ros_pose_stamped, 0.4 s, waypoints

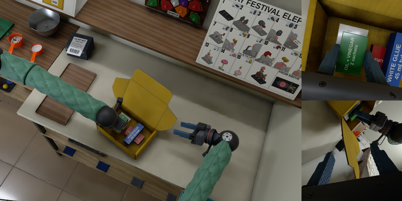R 834 -308 168, -20 91 -36, -86 2 52, 66. L 733 -52 54, 38 -1 -93, -2 -100 0, 44. Camera 350 -406 1281, 41 22 -89, 60 -80 8
right_pose: {position: {x: 0.8344, y: -0.3085, z: 0.1676}, orientation: {x: -0.465, y: 0.682, z: 0.523, w: 0.211}}
right_gripper: {position: 0.0662}
left_pose: {position: {x: 0.7330, y: -0.0521, z: 0.0539}, orientation: {x: 0.981, y: -0.012, z: 0.191, w: 0.000}}
left_gripper: {position: 0.0439}

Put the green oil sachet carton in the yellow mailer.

right_pose: {position: {x: 0.8343, y: -0.3086, z: 0.1673}, orientation: {x: -0.465, y: 0.682, z: 0.523, w: 0.211}}
left_pose: {position: {x: 0.7330, y: -0.0523, z: 0.0480}, orientation: {x: 0.981, y: -0.012, z: 0.191, w: 0.000}}
left_gripper: {position: 0.0579}
